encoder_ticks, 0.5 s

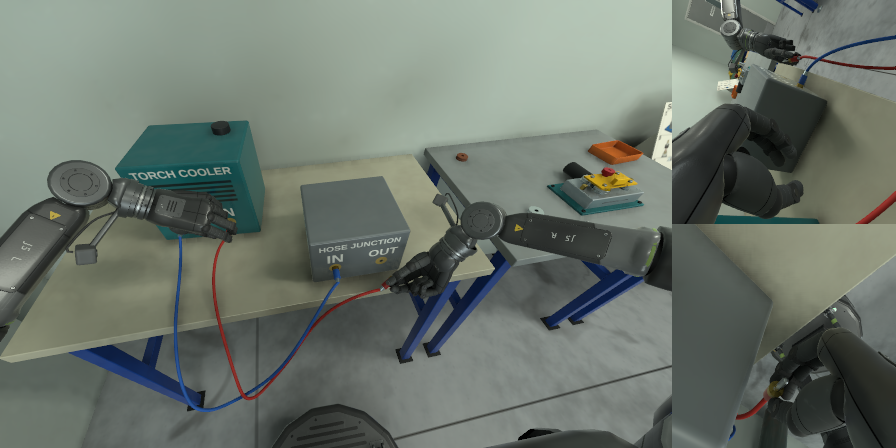R joints 74 68 -94 110 -69 58 -69, 354 -183 56, -16 94 -31, 2 -31 -95, 5, tips 15 36 124, 24 60 125, 6 53 123, -10 43 56, -22 42 51. L joints 49 48 -37 96 -75 76 99, 472 173 145, 34 -29 -90, 32 93 -18, 22, tips 15 -28 125, 24 -65 125, 6 -65 125, -10 -40 66, -21 -39 59. Torso joints 330. Base. Head -9 46. Camera 79 -13 562, 68 -10 -73, -15 -99 0
2884,2827,980,3302,1267,2713,1261,5,15,36,124,24,60,125,6,53,123,-10,43,56,-22,42,51,2611,2590,1626,3143,1192,2916,3172,22,15,-28,125,24,-65,125,6,-65,125,-10,-40,66,-21,-39,59,330,0,0,2048,1949,2568

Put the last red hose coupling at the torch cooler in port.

2884,2826,980,3302,1267,2713,1262,0,17,43,122,22,53,123,6,53,123,-10,43,55,-22,42,51,2611,2590,1626,3145,1190,2915,3174,22,15,-29,125,24,-65,125,7,-65,126,-10,-40,66,-21,-39,59,330,0,0,2048,1949,2568
